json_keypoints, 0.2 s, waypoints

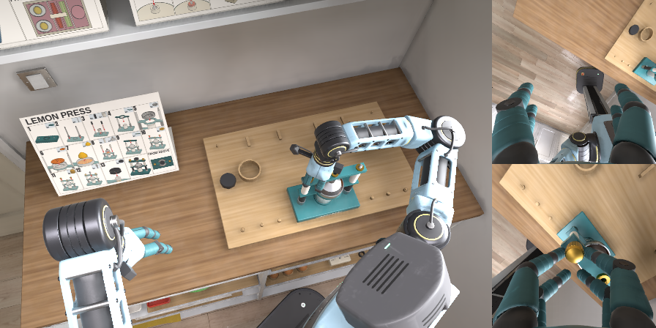R 357 -242 1092, 0 0 -100, 35 -94 0, 21, tips 18 -18 131, 19 20 131, -19 12 129, -19 -13 129. L 412 261 1386, 0 0 -100, 0 -100 0, 112, tips 19 66 131, 19 -66 131, -19 -66 131, -19 66 131. Base. Camera 173 210 2047, 33 -32 -89, -69 -72 0
{"right": {"points": [356.3, -242.2, 1211.8, 349.3, -222.9, 1091.7, 363.8, -261.6, 1091.8], "thumb": [18.0, -17.8, 131.4], "index": [18.6, 19.8, 131.2], "middle": [-18.6, 11.9, 129.0], "ring": [-18.6, -12.5, 129.1]}, "left": {"points": [412.1, 261.1, 1505.9, 412.0, 195.2, 1385.9, 411.9, 326.9, 1385.8], "thumb": [18.6, 66.1, 131.1], "index": [18.6, -66.1, 131.0], "middle": [-18.6, -66.1, 131.0], "ring": [-18.6, 66.1, 131.0]}, "base": [0.0, 0.0, 0.000]}

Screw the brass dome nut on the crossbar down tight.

{"right": {"points": [356.1, -229.4, 1211.3, 360.6, -217.3, 1091.3, 351.6, -242.0, 1091.3], "thumb": [18.5, -10.2, 129.4], "index": [19.6, 7.2, 127.1], "middle": [-18.6, 8.3, 128.0], "ring": [-18.6, -8.9, 128.0]}, "left": {"points": [412.0, 261.3, 1505.9, 412.0, 195.4, 1385.9, 411.9, 327.1, 1385.9]}}
